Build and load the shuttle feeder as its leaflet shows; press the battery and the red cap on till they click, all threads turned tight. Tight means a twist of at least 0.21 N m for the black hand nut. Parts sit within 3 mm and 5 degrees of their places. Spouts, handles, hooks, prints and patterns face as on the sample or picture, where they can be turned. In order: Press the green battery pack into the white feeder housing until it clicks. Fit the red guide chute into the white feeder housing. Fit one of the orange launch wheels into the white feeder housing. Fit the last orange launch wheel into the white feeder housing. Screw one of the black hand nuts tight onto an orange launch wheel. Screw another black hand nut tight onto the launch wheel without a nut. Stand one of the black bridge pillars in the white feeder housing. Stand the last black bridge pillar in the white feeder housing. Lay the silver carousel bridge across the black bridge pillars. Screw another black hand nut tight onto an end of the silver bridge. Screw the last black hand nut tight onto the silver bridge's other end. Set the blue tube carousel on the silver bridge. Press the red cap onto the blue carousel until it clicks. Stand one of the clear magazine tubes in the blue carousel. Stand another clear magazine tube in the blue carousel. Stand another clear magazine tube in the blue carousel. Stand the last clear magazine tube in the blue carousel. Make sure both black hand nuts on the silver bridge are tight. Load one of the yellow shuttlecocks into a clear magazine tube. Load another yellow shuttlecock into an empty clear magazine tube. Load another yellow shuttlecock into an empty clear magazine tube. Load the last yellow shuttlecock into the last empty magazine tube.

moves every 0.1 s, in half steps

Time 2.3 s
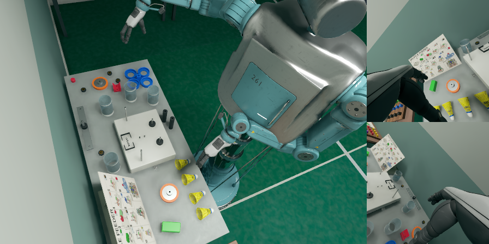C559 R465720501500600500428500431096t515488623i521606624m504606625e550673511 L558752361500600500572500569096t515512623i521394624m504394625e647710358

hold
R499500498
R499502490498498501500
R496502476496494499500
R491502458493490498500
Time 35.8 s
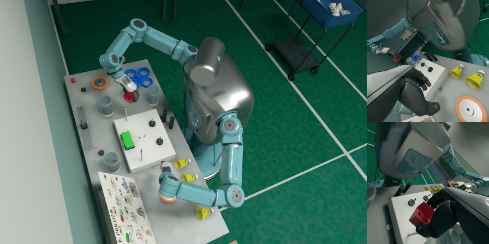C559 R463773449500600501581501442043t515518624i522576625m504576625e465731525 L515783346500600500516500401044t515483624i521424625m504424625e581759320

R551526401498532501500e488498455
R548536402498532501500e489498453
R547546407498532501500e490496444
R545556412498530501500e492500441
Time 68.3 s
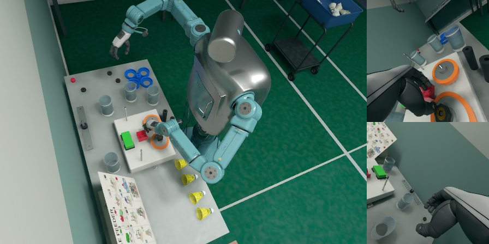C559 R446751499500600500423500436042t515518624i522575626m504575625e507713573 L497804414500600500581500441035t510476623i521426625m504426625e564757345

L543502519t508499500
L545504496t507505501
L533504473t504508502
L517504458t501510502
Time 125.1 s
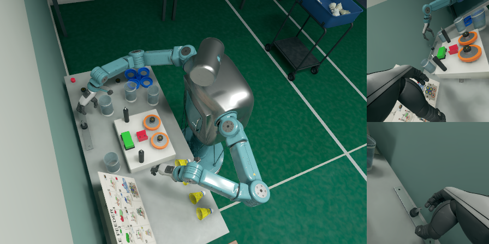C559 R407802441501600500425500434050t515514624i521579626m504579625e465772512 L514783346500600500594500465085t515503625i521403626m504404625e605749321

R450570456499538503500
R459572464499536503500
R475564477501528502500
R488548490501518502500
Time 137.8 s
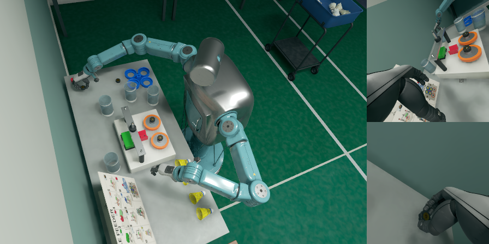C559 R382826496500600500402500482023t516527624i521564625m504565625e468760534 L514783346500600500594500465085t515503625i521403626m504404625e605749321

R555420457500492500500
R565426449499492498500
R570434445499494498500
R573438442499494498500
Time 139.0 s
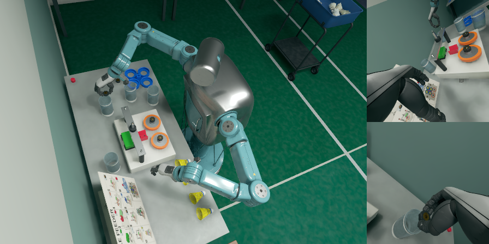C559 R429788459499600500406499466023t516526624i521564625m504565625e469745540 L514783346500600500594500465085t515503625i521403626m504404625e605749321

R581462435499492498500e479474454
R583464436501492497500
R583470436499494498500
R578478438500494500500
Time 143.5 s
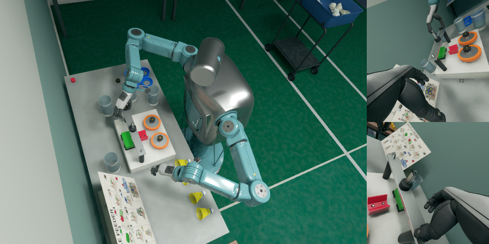C559 R456786429500600500441500419051t516509625i521574625m504574625e463743523 L515783346500600500594500465085t515503625i521403626m504404625e605749321

R461500486t502508500
R455500505t499510500
R461502527t494510499
R475504543t489505499
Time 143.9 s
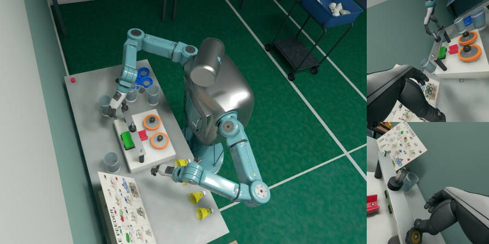C559 R449785430500600500441500419032t523527623i521574625m504574625e463744522 L514783346500600500594500465085t515503625i521403626m504404625e605749321

R500506547t487497500
R523506541502498499500t490490501
R539504520t496487502
R544502497t500488502
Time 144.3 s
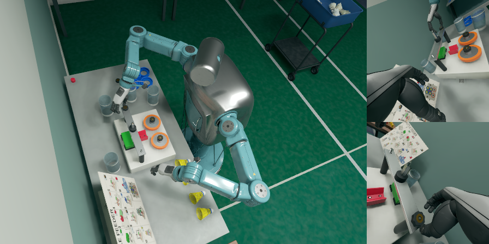C559 R453786437500600501441500419040t507519624i521574625m504574625e465744529 L514783346500600500594500465085t515503625i521403626m504404625e605749321

R534502477t504491501e493492479
R519500464t507496501
R496500459t507501500
R475500466t505504500
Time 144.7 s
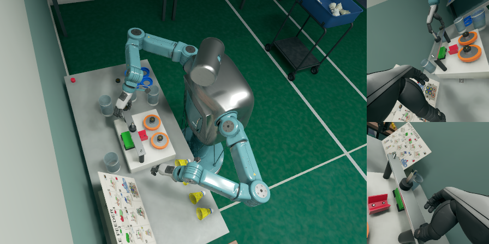C559 R456786430500600501442501419052t515508625i521574625m504574625e463743523 L515783346500600500594500465085t515503625i521403626m504404625e605749321

R462500484t503508500
R455500504t499511500
R460502525t494511499
R473504544t490507499
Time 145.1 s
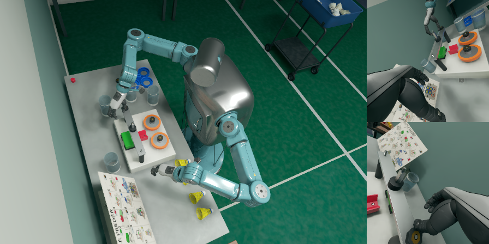C559 R449785430500600500441500419033t523526623i521574625m504574625e462744522 L515783346500600500594500465085t515503625i521403626m504404625e605749321

R499506549t488499500
R523506541t490492501
R539506520t494487502
R544504499t499487502
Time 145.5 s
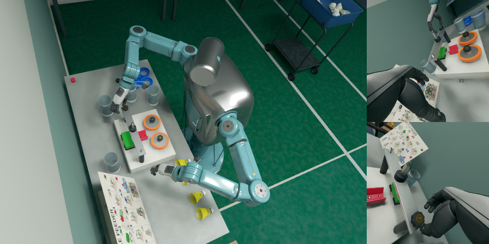C559 R453786437500600501441500419039t507521623i521574625m504574625e465744529 L514783346500600500594500465085t515503625i521403626m504404625e605749321

R536502476t504490502
R521500463t507495501e488492462
R498500458t508500501
R476500464t507505500
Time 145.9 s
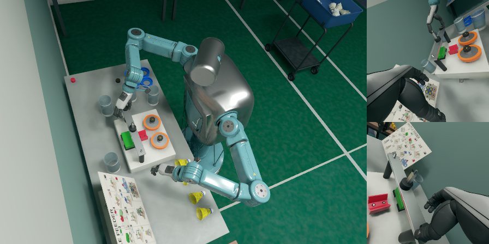C559 R456786430500600501442501419052t513508625i521574625m504574625e463743523 L515783346500600500594500465085t515503625i521403626m504404625e605749321

R460500484t504509500
R455500505t500512499
R461500527t495511499
R474502541t491506499
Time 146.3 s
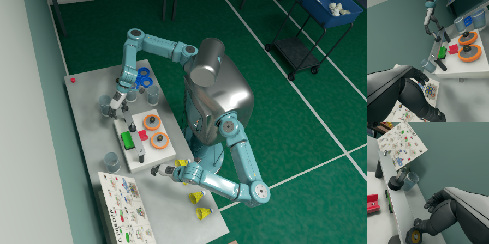C559 R449785430500600500441500419033t524526623i521574625m504574625e462744522 L515783346500600500594500465085t515503625i521403626m504404625e605749321

R498506547t488498500
R523506541t489491501
R540506522t493487502
R544504499t499485503
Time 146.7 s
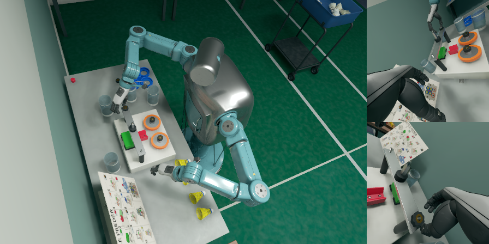C559 R453786437500600501441500419038t507521623i521574625m504574625e465744529 L514783346500600500594500465085t515503625i521403626m504404625e605749321

R536502476t504489502e492494477
R521500463t507494501e488492462
R496500459t508500501e488496462
R479500465t508505501
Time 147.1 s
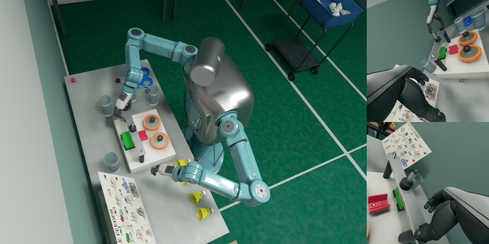C559 R456786429500600501442501419053t515506625i521574625m504574625e463744523 L515783346500600500594500465085t515503625i521403626m504404625e605749321

R480502480t505509500
R489502493t501512500
Rt498511499
Rt496509499
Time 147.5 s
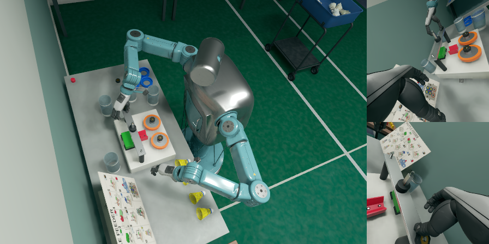C559 R454786428500600501441500419040t519519625i521574625m504574625e462744520 L514783346500600500594500465085t515503625i521403626m504404625e605749321

hold
R496500506t496502499
R493500509t496500500
R491502510t496498500
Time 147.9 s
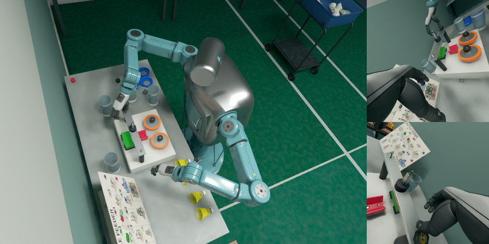C559 R453786428500600501441500419035t518524624i521574625m504574625e462744521 L514783346500600500594500465085t515503625i521403626m504404625e605749321

R489502510t494495501
R486502509t493493501
R484502510t492491501
R485504512t491489500
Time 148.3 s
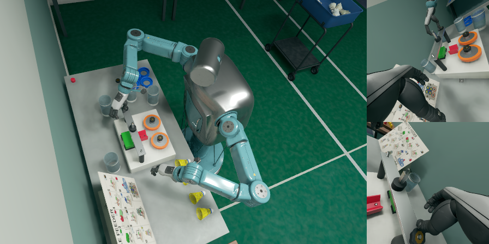C559 R451786429500600500441500419033t519526624i521574625m504574625e462744522 L514783346500600500594500465085t515503625i521403626m504404625e605749321

R488504515t490487500
R492506518t490485500
R493506517t492483501
R498506518t495482501
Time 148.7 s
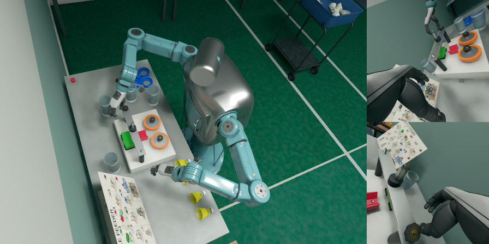C559 R449786431500600501441500419037t508522623i521574625m504574625e463744524 L514783346500600500594500465085t515503625i521403626m504404625e605749321

R504504516t500482501
R508504512t504486501
R508502512t506491501
R508500510t509496501
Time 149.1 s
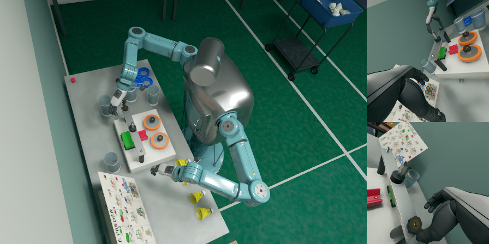C559 R450786434500600501442500419053t509507624i521574625m504574625e464744527 L514783346500600500594500465085t515503625i521403626m504404625e605749321

R507500508t508502501
R508500506t507505501
R512500504t506506501
R514500503t506507500
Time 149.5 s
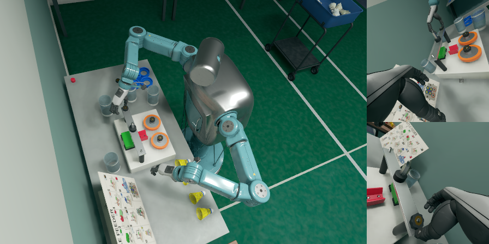C559 R452787436500600501442501419050t513509625i521574625m504574625e464744528 L514783346500600500594500465085t515503625i521403626m504404625e605749321

R515500499t506508500
R511498496t504509499
R511498494t504509499
R510498492t503510499
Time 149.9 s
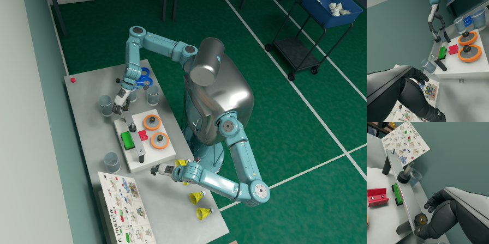C559 R454787436500600501442501419047t516513625i521574625m504574625e464744528 L514783346500600500594500465085t515503625i521403626m504404625e605749321

R509498488
R505498485t503510499
R505498483t503511499
R503498484t502512499
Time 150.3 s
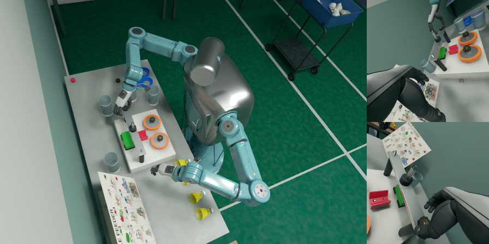C559 R456787434500600501442501419046t517513625i521574625m504574625e464744526 L514783346500600500594500465085t515503625i521403626m504404625e605749321

R496498484t501513499
R495498485t501514499
R492498484t500515499
R490498484t499516498
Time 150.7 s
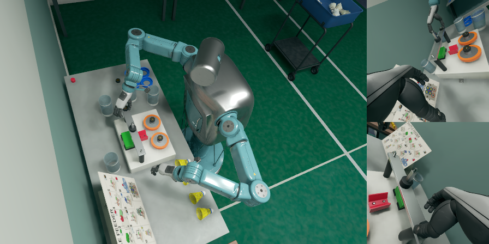C559 R456787431500600501442501419045t520514625i521574625m504574625e463744524 L515783346500600500594500465085t515503625i521403626m504404625e605749321

R487498488t497516498
R485500493
R483500495t494503499
R484500497t492500500e499494498
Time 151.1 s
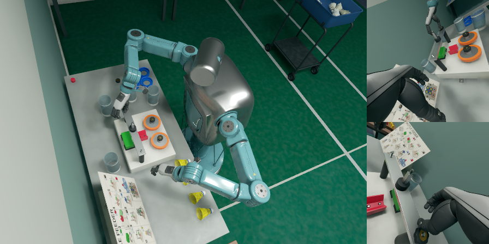C559 R453786429500600501441500419030t518530623i521574625m504574625e462745522 L514783346500600500594500465085t515503625i521403626m504404625e605749321

R485502501t493495501
R487500505t494492501
R486502507t493491501
R484504510t493488501
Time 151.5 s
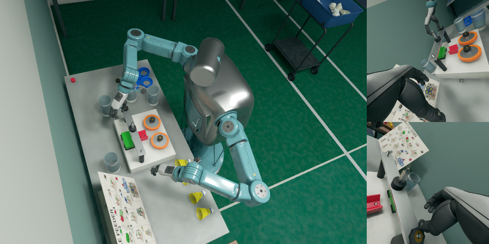C559 R451786429500600501441500419031t515528623i521574625m504574625e462744522 L514783346500600500594500465085t515503625i521403626m504404625e605749321

R490504512t495487501
R495504515t496485501
R495506517t497484501
R496506518t497482501
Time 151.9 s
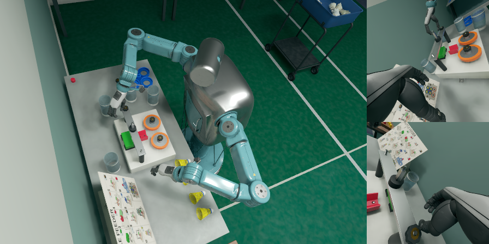C559 R449785431500600500441500419031t515528623i521574625m504574625e463744524 L514783346500600500594500465085t515503625i521403626m504404625e605749321

R500506519t497479501
R505508519t497477502
R501500502500500500500t496474502
Rt496471502
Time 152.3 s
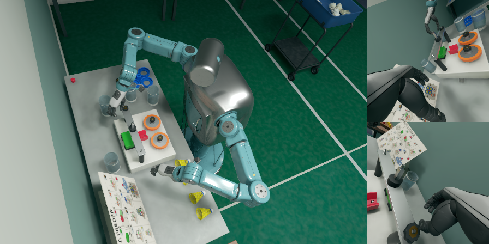C559 R449785431499600500441499419031t515528623i521574625m504574625e463744525 L514783346500600500594500465085t515503625i521403626m504404625e605749321

Rt497472501
Rt498473500
Rt498473500
R505502509t498472500
R505502507t498471500
R493506498t499470499
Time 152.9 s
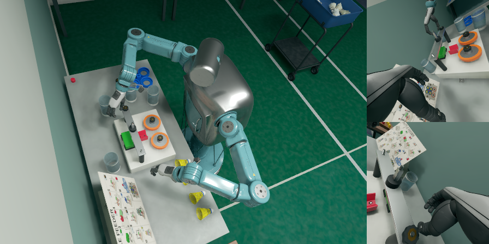C559 R448785430499600499441499419037t514523624i521574625m504574625e463744524 L514783346500600500594500465085t515503625i521403626m504404625e605749321

R481512488t499470499
R481514507
R489510536
R507502549t502492499
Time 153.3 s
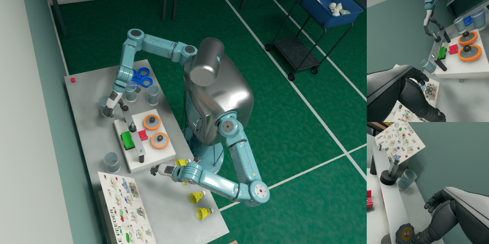C559 R444787432500600500441500419063t513496623i521574625m504574625e463745525 L514783346500600500594500465085t515503625i521403626m504404625e605749321

R519498546t502515501
R529500534t502523501
R540500522t501521501
R546500503
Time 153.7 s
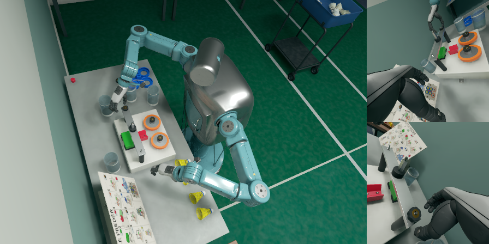C559 R449787439499600500441499419048t515511624i521574625m504574625e466745533 L514783346500600500594500465085t515503625i521403626m504404625e605749321

R543500484t500505500e494492483
R526500484
hold
R500500500
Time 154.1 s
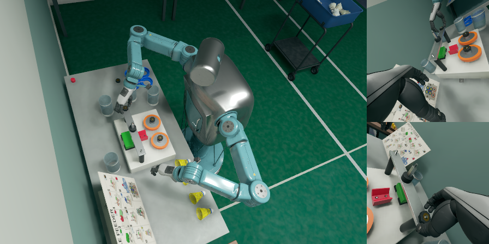C559 R457787437499600500441500419040t515519624i521574625m504574625e465744530 L514783346500600500594500465085t515503625i521403626m504404625e605749321

hold
hold
hold
Rt500505500i500496500m500495500
R502498499
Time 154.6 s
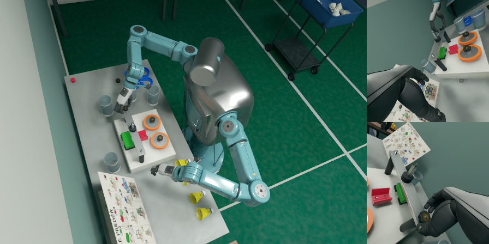C559 R456787437500600500441500419036t515521625i521572625m504572625e465744530 L514783346500600500594500465085t515503625i521403626m504404625e605749321

R503498501t500505500i500496500
Rt500505500i500496500m500495500
Rt500505500i500496500
Rt500500499i500496500m500495500
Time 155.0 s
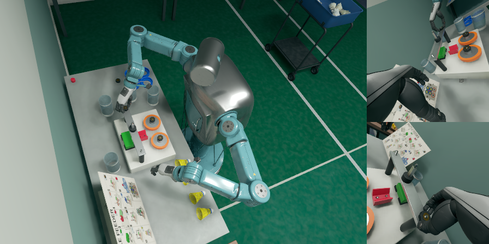C559 R457786438500600500441500419028t515525625i521568625m504567625e465744531 L514783346500600500594500465085t515503625i521403626m504404625e605749321

Ri500496500m500495500
Rt500499500i500496500m500501500
R500500500500506500500t500501500i499500500m500499500
R500500500500522500500t501513497i499494498m500496498
R500500500500534500500t502523494i499488496m500492497
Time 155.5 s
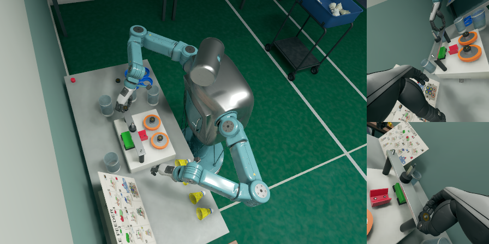C559 R457786438500600500438500421027t515523624i521566625m504566626e465744529 L514783346500600500594500465085t515503625i521403626m504404625e605749321

R500500500500536500500t502521494
R499498498500536500500t504523493i500486495m500492497
R497498499500538500500t505524493i499485495
R498500501500538500500t507527491i499484494m501491496
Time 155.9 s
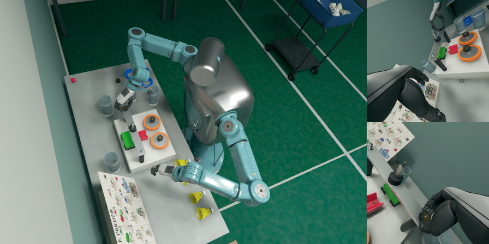C559 R457787438500600500417500444023t511526624i522563625m504564625e463744524 L514783346500600500594500465085t515503625i521403626m504404625e605749321

R498500501500538500500t508530489i498483493m501490496e492490467
R498498501500538500500t509532488i498482493
R498498501500538500500t510531488
R498498501500538500500m500489496
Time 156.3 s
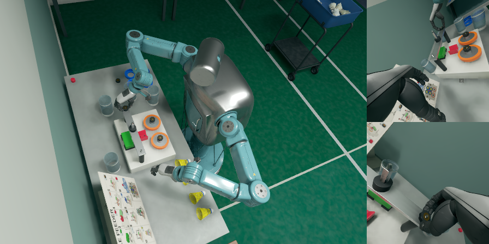C559 R457787437500600500405500468022t510527624i521563624m504564625e461743517 L514783346500600500594500465085t515503625i521403626m504404625e605749321

R498500501500538500500
R498500501500538500500e497488461
R500500500502536499500t512531488e497476467
R501500502502530499500e500474470
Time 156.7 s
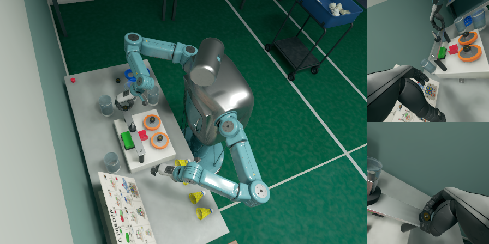C559 R456787437500600500400500495022t510527623i521563624m504564625e460740509 L514783346500600500594500465085t515503625i521403626m504404625e605749321

R501500502500522500500
R501498502500514500500t514531488e500486489
R501500502500512500500
R500500500500512500500e502486487
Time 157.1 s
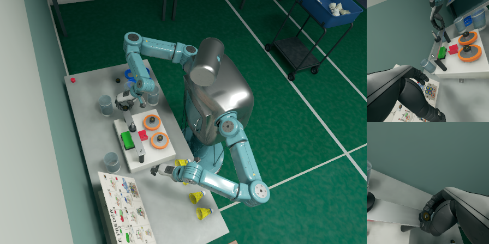C559 R456787438500600500400500505022t510527624i521563625m504564625e461737506 L514783346500600500594500465085t515503625i521403626m504404625e605749321

R500500500500512500500
R501500502500514500500t515532488i499481493
R501500502500514500500e502490487
R500500500502512499500t516532488
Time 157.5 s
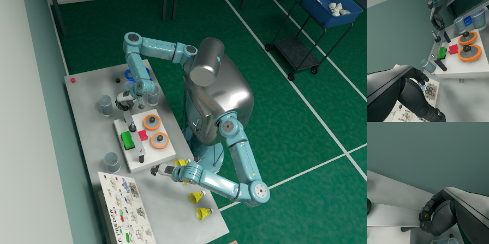C559 R456787438500600500401500515022t510527624i521564625m504565625e461735504 L514783346500600500594500465085t515503625i521403626m504404625e605749321

R500500500500512500500e502488489
R499500503500514500500
R501500504502514499500t506529488e501488491
R501500504500518500500e503486484
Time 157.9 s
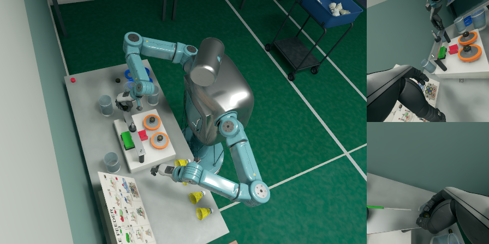C559 R456787437500600500403500523019t521529624i521562625m504565625e461733502 L514783346500600500594500465085t515503625i521403626m504404625e605749321

R501500504500526500500t502528489m501488495e504478482
R505500507501526497500t497521491m501487494e506476481
R507498508502520499500t493516493e504482488
R503498501500500500500t491516493i500486494m500490496
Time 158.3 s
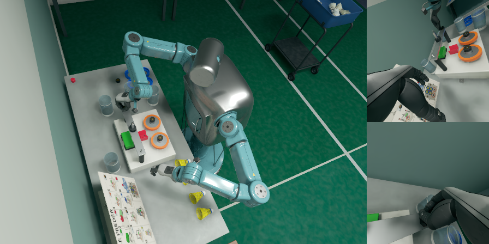C559 R455787437499600499408499539000t528549617i520557623m504562624e462729498 L514783346500600500594500465085t515503625i521403626m504404625e605749321

R509498501500494500500t492510496i500484493m500487496
Ri500484494
Rt493509497m501487496
Rt493510496i498484494m501486495
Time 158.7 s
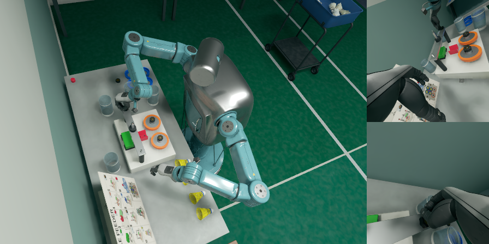C559 R454787437499600499407499537000t527550617i522554623m503560625e462729498 L514783346500600500594500465085t515503625i521403626m504404625e605749321

Rt493512495m501486495
R503498501500500500500t493512494i498483493m501485494
hold
Rt494514493i500482492m501486494
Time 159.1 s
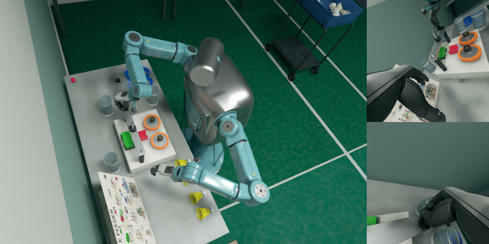C559 R454786437498600499407499537000t526550618i521552623m504557625e462729498 L514783346500600500594500465085t515503625i521403626m504404625e605749321

Rm501486494
Rt493515492
R502498499500500500500t493515492i500481491m501486494
Ri500481491
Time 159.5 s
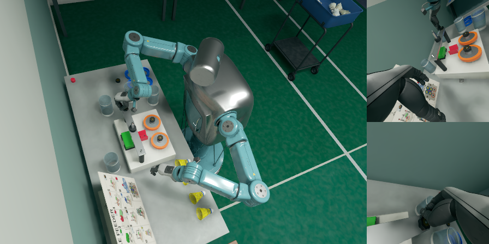C559 R453786437498600499407498538000t527551618i519553624m504556626e462729499 L514783346500600500594500465085t515503625i521403626m504404625e605749321

Rm501487494
Rt494514491i500482492
Rt496514491
R514500497t496508493i498487494m502491495
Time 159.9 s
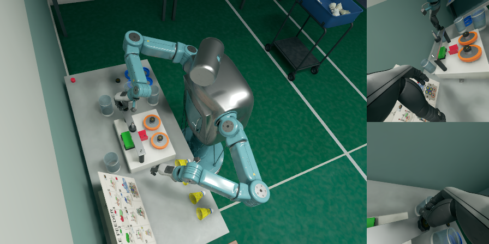C559 R453786438497600499408498538000t529549618i522552625m503554626e462729499 L514783346500600500594500465085t515503625i521403626m504404625e605749321

R521500494501498496500t493491500i497504500m501503498e503492490
R523500494502498495500t491472504i499521503m500515500e504486488
Rt490466505i501524503m500515499
R513504502501498497500t488466506i501521501m501515499
